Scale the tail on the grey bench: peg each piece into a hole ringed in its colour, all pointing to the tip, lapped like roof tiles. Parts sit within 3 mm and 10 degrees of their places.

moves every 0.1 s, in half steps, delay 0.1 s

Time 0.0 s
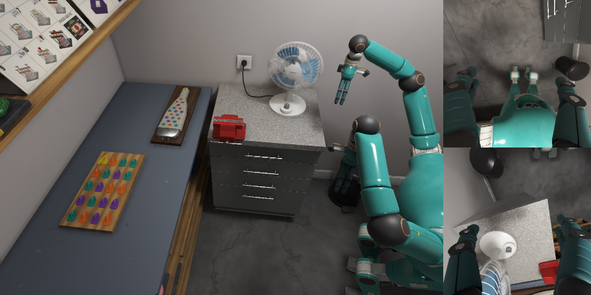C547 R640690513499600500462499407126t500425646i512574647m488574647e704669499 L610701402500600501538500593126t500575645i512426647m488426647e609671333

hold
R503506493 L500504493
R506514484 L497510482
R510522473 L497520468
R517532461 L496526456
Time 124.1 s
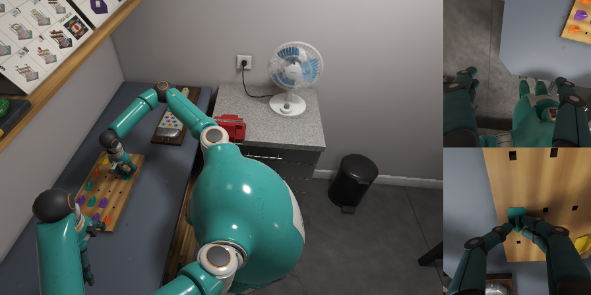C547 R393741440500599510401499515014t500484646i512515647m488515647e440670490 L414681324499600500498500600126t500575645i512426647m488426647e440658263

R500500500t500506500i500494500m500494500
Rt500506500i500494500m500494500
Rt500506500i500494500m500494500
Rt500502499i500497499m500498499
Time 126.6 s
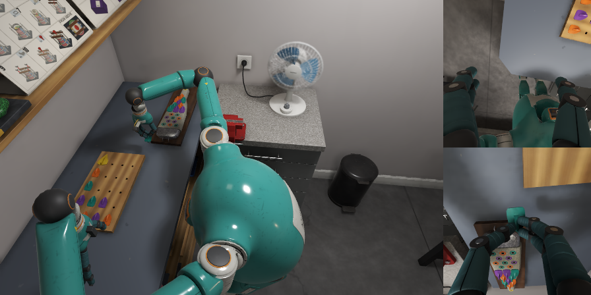C547 R415723487500600510401498516001t500490646i512509647m488509647e487665509 L414681324499600500498500600126t500575645i512426647m488426647e440658263

R543500592e567508504
R542500591500502500500e559504500
R543500589e552504498
R544500591
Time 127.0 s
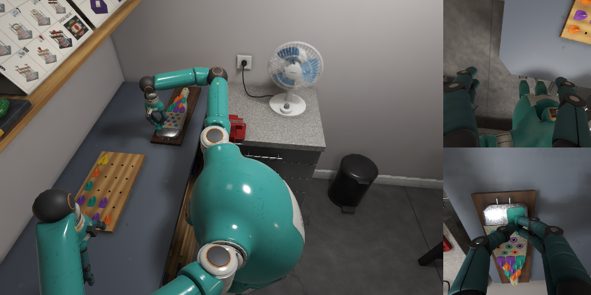C547 R425723508500600509402498517001t500490646i512509647m488509647e500666509 L414681324499600500498500600126t500575645i512426647m488426647e440658263

R543500592
R542502591
R539504583
R536506572500502500500e519506499
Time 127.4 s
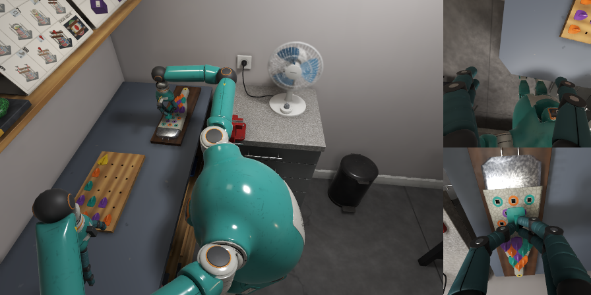C547 R434723528500600509402498517001t500490646i512509647m488509647e508666508 L414681324499600500498500600126t500575645i512426647m488426647e440658263

R529510558
R521514544
R513516525
R504512509
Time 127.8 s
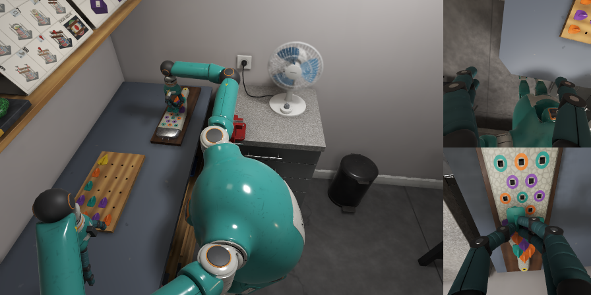C547 R440725539500600509402498518001t500490646i512509647m488509647e510667508 L414681324499600500498500600126t500575645i512426647m488426647e440658263

R500506503
hold
R500500500
hold
hold
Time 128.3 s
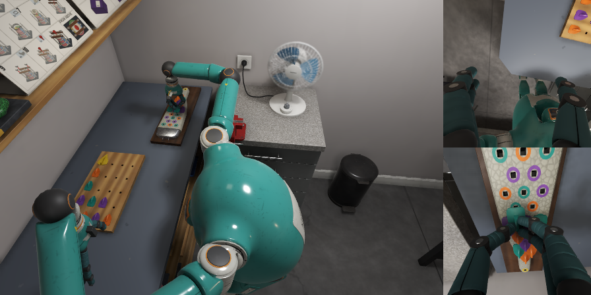C547 R440727540500600509402498518001t500490646i512509647m488509647e510667508 L414681324499600500498500600126t500575645i512426647m488426647e440658263

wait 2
R500506500500502500500
R501514502
R501518502502502499500
R500518500
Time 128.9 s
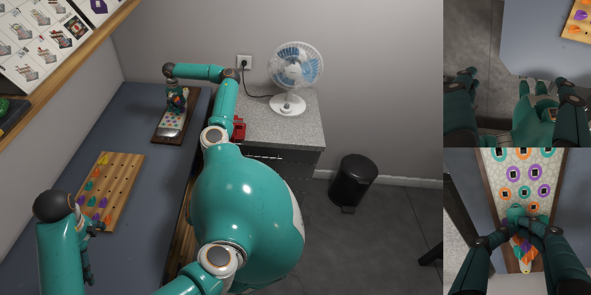C547 R440729541500600509402498519001t500490646i512509647m488509647e510667508 L414681324499600500498500600126t500575645i512426647m488426647e440658263

R500518500500502500500
R500514500
R500510500
R499508498
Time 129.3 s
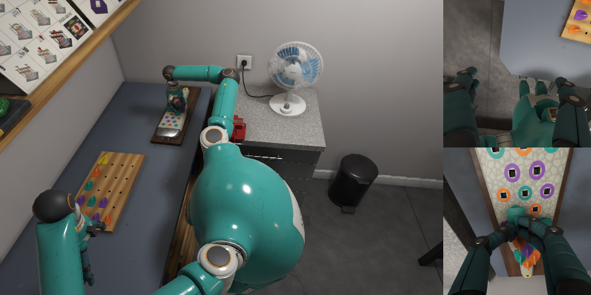C547 R440732541500600510402498520001t500490646i512509647m488508647e509667508 L414681324499600500498500600126t500575645i512426647m488426647e440658263

hold
R500504500
Rt500506498m500495498
Rt500507497
Ri500495498
hold
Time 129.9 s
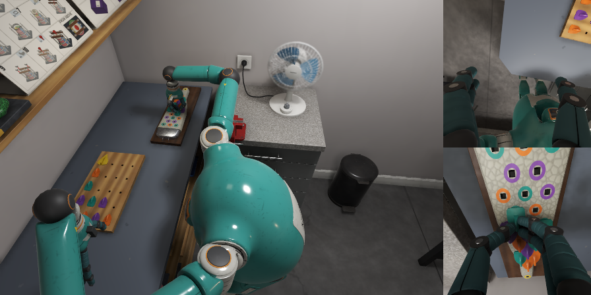C547 R440733541500600510402498520001t500490646i512509647m488508647e509667508 L414681324499600500498500600126t500575645i512426647m488426647e440658263

Rt500505498i500496499m500496498
R500502500t500502500i500499500m500499500
R500500500t500499500i500501500m500501500
Rt500498500i500502500m500502500
Rt500497500i500503500m500503500
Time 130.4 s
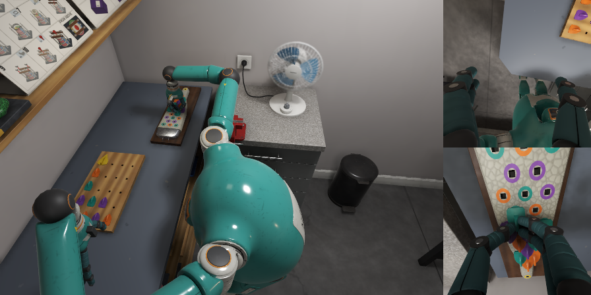C547 R440733541500600510402498520002t500490646i512509647m488509647e509667508 L414681324499600500498500600126t500575645i512426647m488426647e440658263

Rt500496500i500505500m500505500
Rt500494500i500505500m500507500
R500500500m500508500
Rt500498499
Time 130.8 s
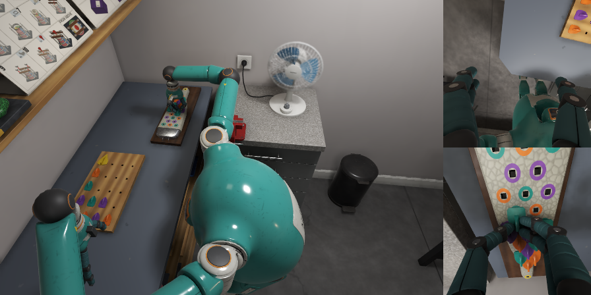C547 R441733541500600510402498520011t500484646i512514647m488511646e510667508 L414681324499600500498500600126t500575645i512426647m488426647e440658263

Rt500500499i500502499m500508501
hold
Rt500501500i500501500m500508502
Ri500499500
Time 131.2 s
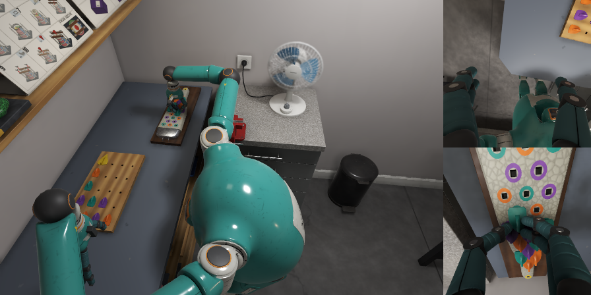C547 R441733541500600510402498521013t500483645i512516646m488513645e510667508 L414681324499600500498500600126t500575645i512426647m488426647e440658263

R497496500i500499500m500509503
R497488500
R491480494m500509503
R481474484m500505502
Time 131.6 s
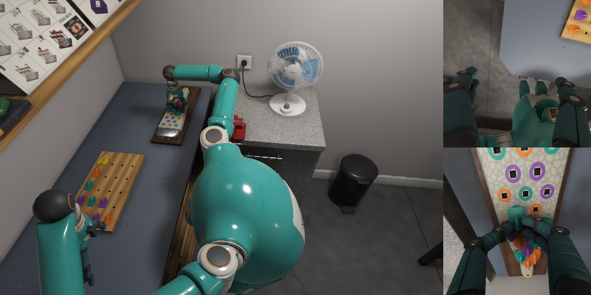C547 R440730540500600510402498520016t500484645i512515646m488520647e510667508 L414681324499600500498500600126t500575645i512426647m488426647e440658263

R470476467m500497500
R454484449m500494499
R443490437500498500500e463504506
R438496429
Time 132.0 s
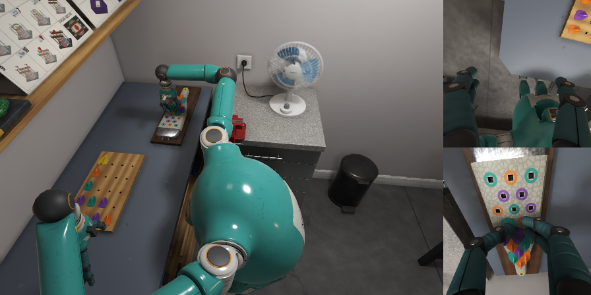C547 R432727531500600510402498520015t500484645i512515646m488517647e506666508 L414681324499600500498500600126t500575645i512426647m488426647e440658263

R434498427
R433498425
R433500425500498500500
R433500425
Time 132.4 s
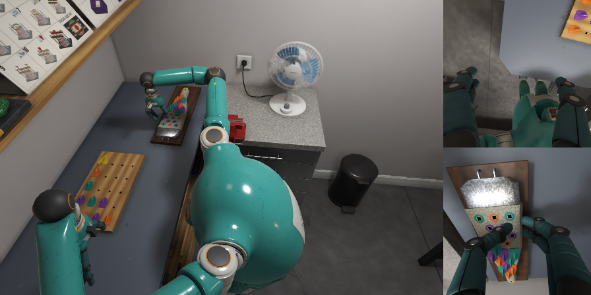C547 R416726513500599510402498519014t500484645i512515646m488516647e490666509 L414681324499600500498500600126t500575645i512426647m488426647e440658263

R433500425
R433500425
R433500425
R433500425500498500500
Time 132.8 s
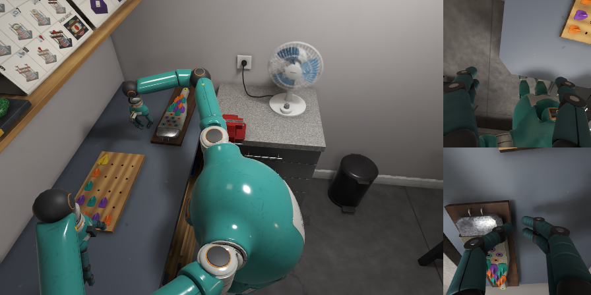C547 R401726496501599510402499518014t500484645i512515646m488516647e473666507 L414681324499600500498500600126t500575645i512426647m488426647e440658263

R433500425
R433500425e423494466
R433500425
R433500425501498502500
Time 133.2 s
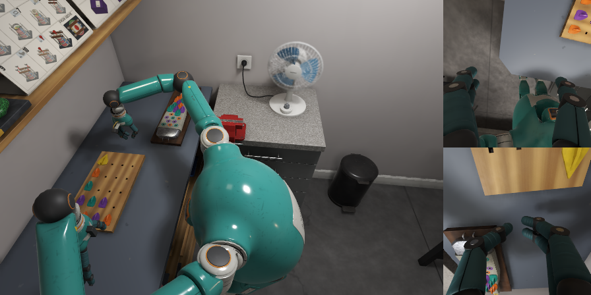C547 R386726479501599510402499518014t500484645i512515646m488516647e455666499 L414681324499600500498500600126t500575645i512426647m488426647e440658263

R434502427
R434500427498498501500
R433500425
R433502425
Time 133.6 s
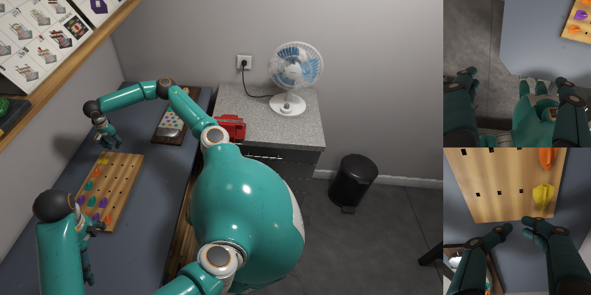C547 R371726463501600510401499516014t500484645i512515646m488516647e439667487 L414681324499600500498500600126t500575645i512426647m488426647e440658263

R437506427
R442514435501498502500e446506433
R454524449
R467528464500498500500
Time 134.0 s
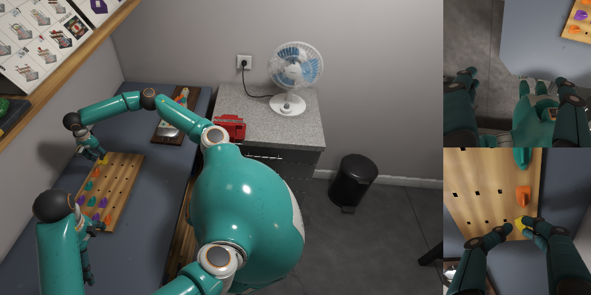C547 R358729448500599510401499516014t500484645i512515646m488516647e426669473 L414681324499600500498500600126t500575645i512426647m488426647e440658263

R481530479
R491522491
R499512498
R500504500
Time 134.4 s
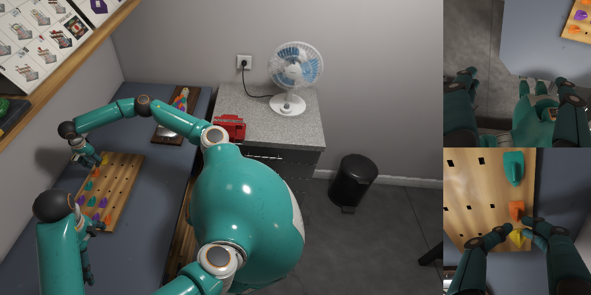C547 R356733445501599510401499515014t500484645i512515646m488516647e424672469 L414681324499600500498500600126t500575645i512426647m488426647e440658263

R500502500
hold
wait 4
R499512498
R500522497
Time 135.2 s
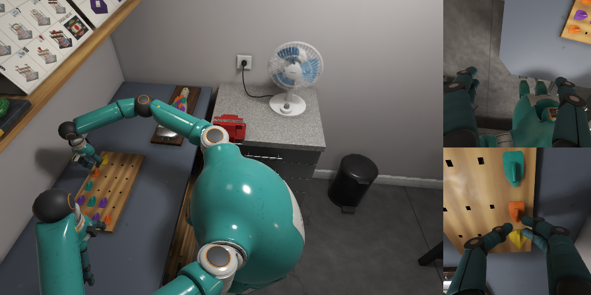C547 R356734445500599510401499515014t500484645i512515646m488516647e424672469 L414681324499600500498500600126t500575645i512426647m488426647e440658263

R500526497
R499524498
R500520500
R500514500
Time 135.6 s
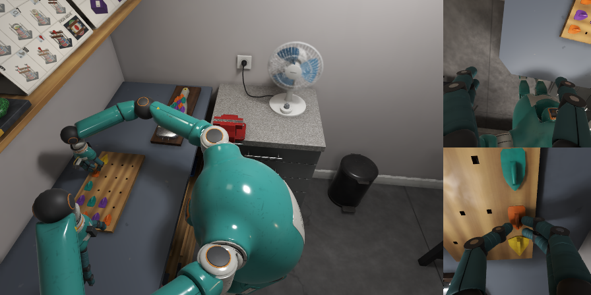C547 R356740445501599510401499515014t500484645i512515646m488516647e423675470 L414681324499600500498500600126t500575645i512426647m488426647e440658263

hold
hold
Rt500504500i500496500m500495499
Rt500505500m500494499
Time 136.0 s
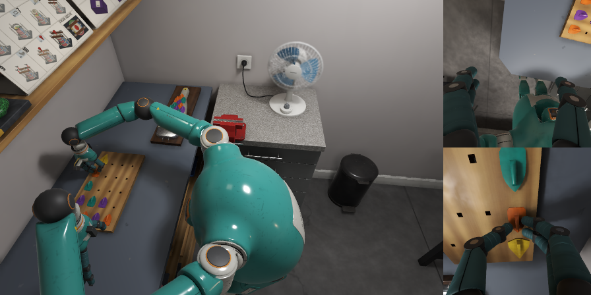C547 R356741445500599510401499515014t500484645i512515646m488515647e423676470 L414681324499600500498500600126t500575645i512426647m488426647e440658263

R500500500t500505500i500496500m500494500
Rt500505500i500495500m500495500
Rt500505500m500495500
Rt500499500i500498500m500497500
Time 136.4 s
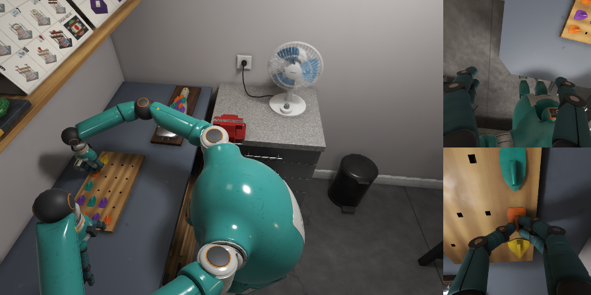C547 R356741445500599510401499515002t500490646i512510647m488509647e423676470 L414681324499600500498500600126t500575645i512426647m488426647e440658263

Rt500503499i500498499m500497499
Rt500506497i500496498m500496498
Ri500497498m500497498
Rt500507497i500496498m500496498
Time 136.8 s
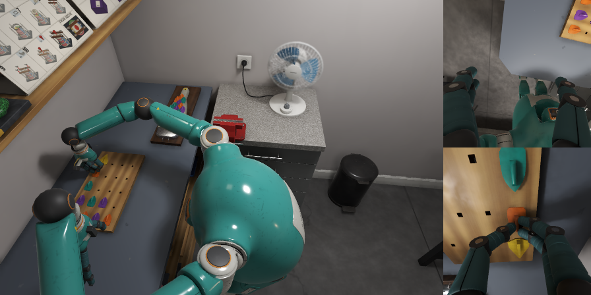C547 R356741445500599510401499515001t500491645i512510646m488508647e423676470 L414681324499600500498500600126t500575645i512426647m488426647e440658263

Rt500506498
hold
Rm500495498
R500498500
R500492500
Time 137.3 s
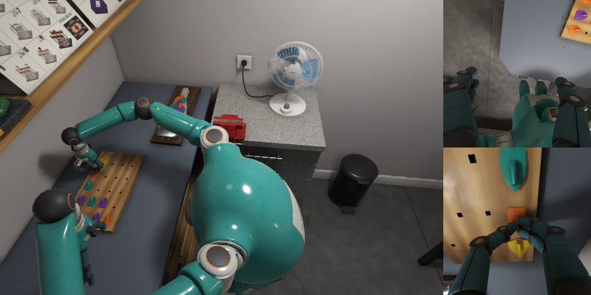C547 R356741445500599510401499515001t500491646i512510646m488508647e423676470 L414681324499600500498500600126t500575645i512426647m488426647e440658263

R500482500
R501466502
R505454507
R516444523
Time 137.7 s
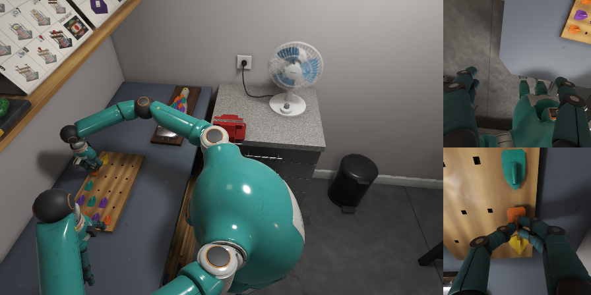C547 R356735445500599510401499515001t500491646i512510646m488508647e424673470 L414681324499600500498500600126t500575645i512426647m488426647e440658263

R530442540e535464539
R546452558e546466555
R558468572e559476566
R564484580
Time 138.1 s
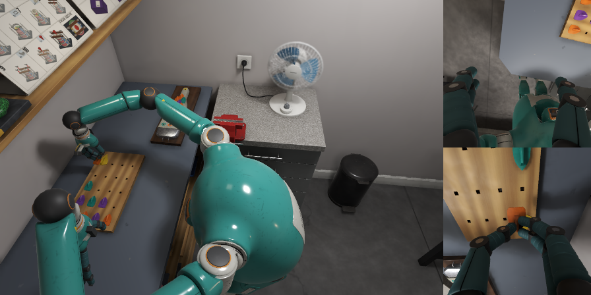C547 R364724455500599510401499515001t500491646i512510646m488508647e434666482 L414681324499600500498500600126t500575645i512426647m488426647e440658263

R564490580500502500500
R564500580
R562498578
R564500580
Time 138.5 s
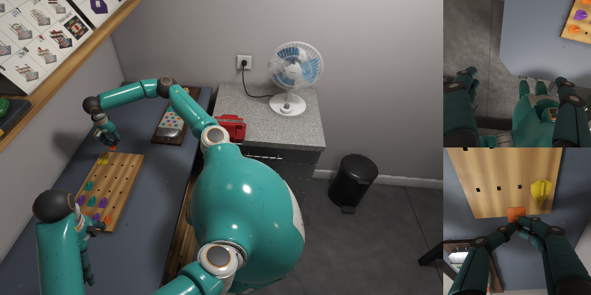C547 R376723471500599510401498516001t500491646i512510646m488508647e446665493 L414681324499600500498500600126t500575645i512426647m488426647e440658263

R564500580
R562500581
R562500581
R564500580
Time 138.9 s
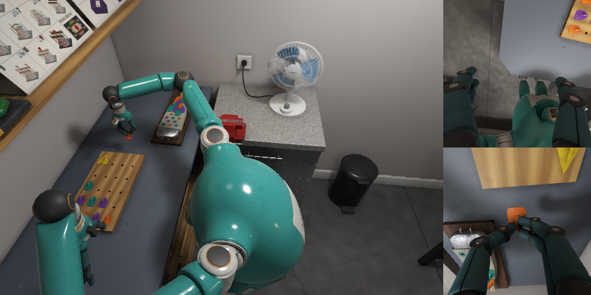C547 R392723491500599510401498516001t500491646i512510646m488508647e467666504 L414681324499600500498500600126t500575645i512426647m488426647e440658263

R564500580
R564500580500502497500
R562500578
R561500579
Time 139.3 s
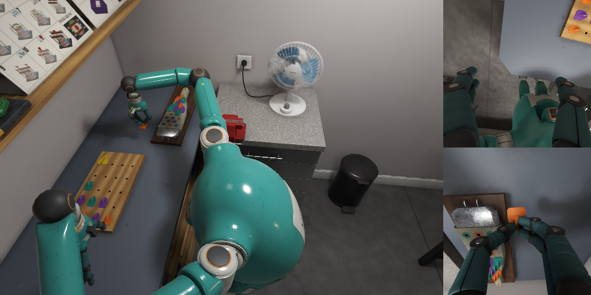C547 R405723507500599510401499516001t500491646i512510646m488508647e479666508 L414681324499600500498500600126t500575645i512426647m488426647e440658263

R562500581
R564500580e559508505
R562500578
R558504572
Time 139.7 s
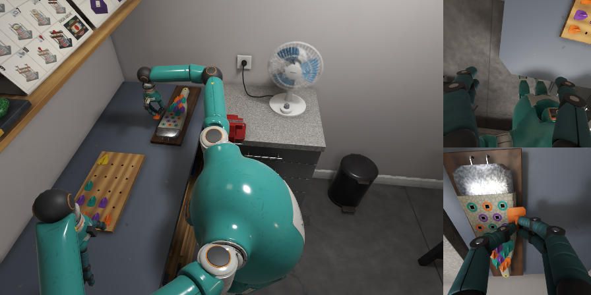C547 R420723527500599510401499516001t500491646i512510646m488508647e495667509 L414681324499600500498500600126t500575645i512426647m488426647e440658263

R552506564
R541510552500502500500
R529514538
R516514523
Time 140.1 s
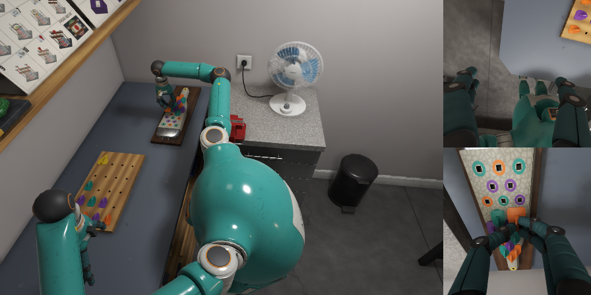C547 R431725540500600510402499517001t500491646i512510646m488508647e501667509 L414681324499600500498500600126t500575645i512426647m488426647e440658263

R507512510
R502508503
hold
hold
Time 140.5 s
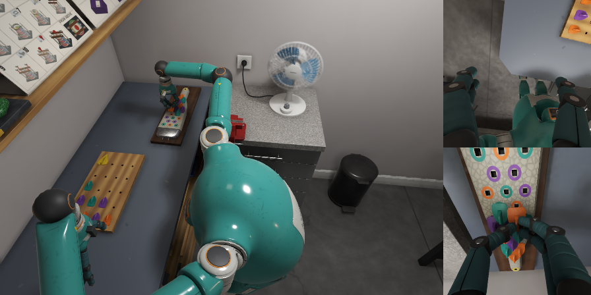C547 R432727542500599510402499517001t500491646i512510646m488508647e501667509 L414681324499600500498500600126t500575645i512426647m488426647e440658263

hold
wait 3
R499506498
R499514498501500502500
R499520498
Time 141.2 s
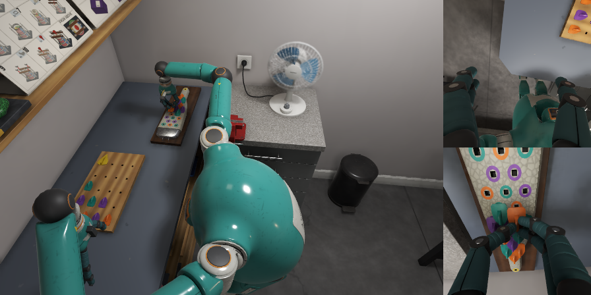C547 R432729542500599510402498517001t500491646i512510646m488508647e501667509 L414681324499600500498500600126t500575645i512426647m488426647e440658263

R500520500
R500516500
R500514500
R500512500
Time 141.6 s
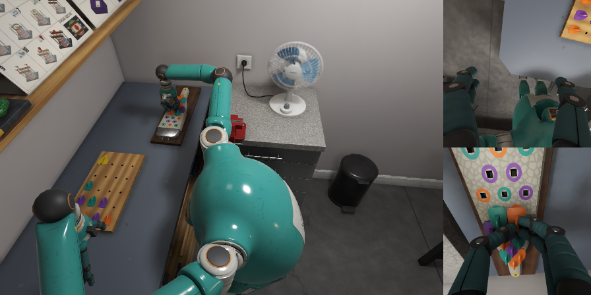C547 R432732542500599511402498517001t500491646i512510646m488508647e501667509 L414681324499600500498500600126t500575645i512426647m488426647e440658263

R500508500
hold
R500504500
hold
hold
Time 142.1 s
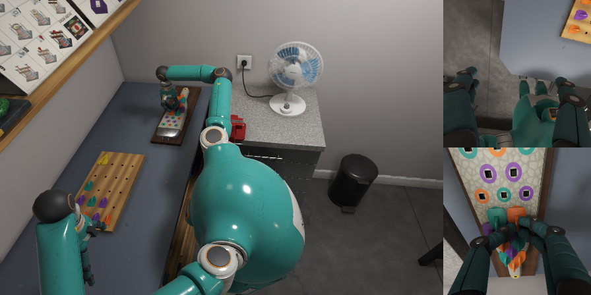C547 R432733542500599511402498517001t500491645i512510646m488508647e501667509 L414681324499600500498500600126t500575645i512426647m488426647e440658263

R500502500t500503499i500498500m500498500
R500500500t500499500i500499500m500499500
Rt500498500i500501500m500501500
R500500500t500497500i500503500m500503500
Rt500497500i500505500m500505500
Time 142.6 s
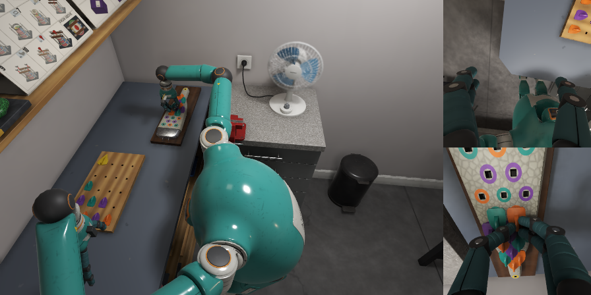C547 R432733542500599511402498517003t500489646i512510646m488509647e501667509 L414681324499600500498500600126t500575645i512426647m488426647e440658263

Rt500495500i500505500m500507500
Ri500502500m500507500
Ri500501500m500508501
R500498500
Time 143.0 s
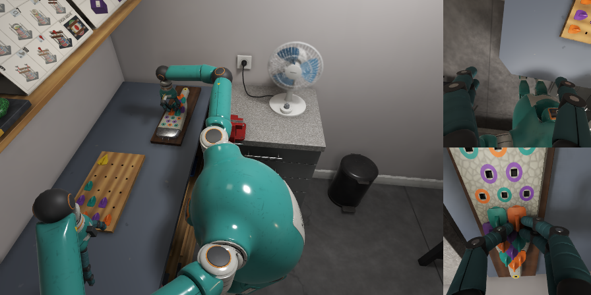C547 R432733542500599511402498518011t500485646i512515646m488511645e501667509 L414681324499600500498500600126t500575645i512426647m488426647e440658263

R497490500m500508502
R495480496m500508502
R492476481
R491476463m500499500
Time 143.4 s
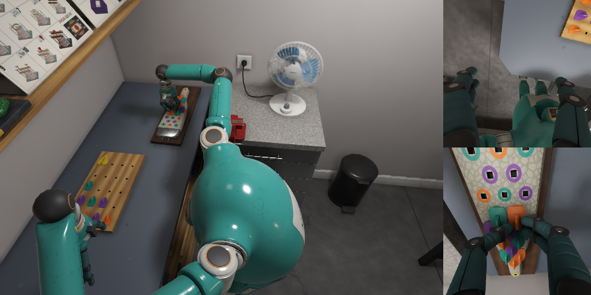C547 R432730541500599511402498517015t500484646i512515647m488518647e502666509 L414681324499600500498500600126t500575645i512426647m488426647e440658263

R483482441m500497500e503504500
R476490421m500496500e497506502
R470494409
R469496404
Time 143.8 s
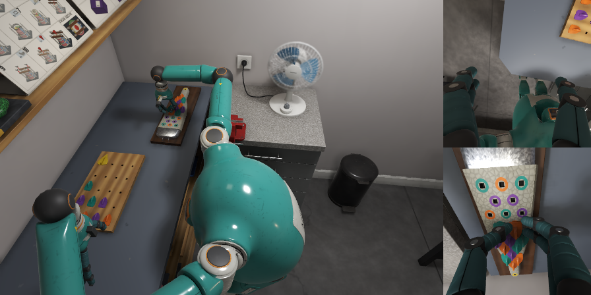C547 R427726527500599511402498517014t500484646i512515647m488516647e501667509 L414681324499600500498500600126t500575645i512426647m488426647e440658263

R471500400
R471500400
R470500401498498501500
R470500401
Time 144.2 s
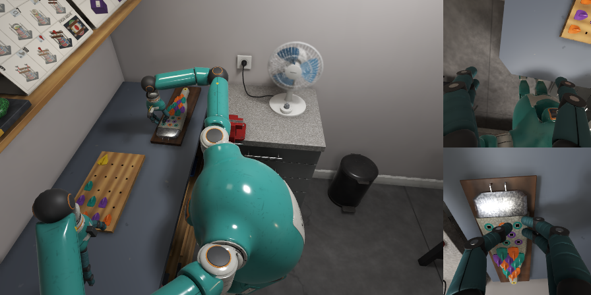C547 R421726505500599511401498517014t500484646i512515647m488515647e493666509 L414681324499600500498500600126t500575645i512426647m488426647e440658263

R470500401
R470500401
R470500401
R471500403
